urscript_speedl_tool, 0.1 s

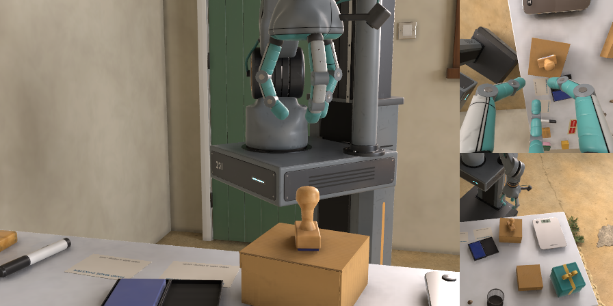R 97 74 692, 0 100 0, -76 0 -65, 43, tips 0 -29 147, 26 15 146, -25 14 146. Camera 312, 0 19 98, 100 1 0

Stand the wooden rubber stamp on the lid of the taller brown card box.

halt
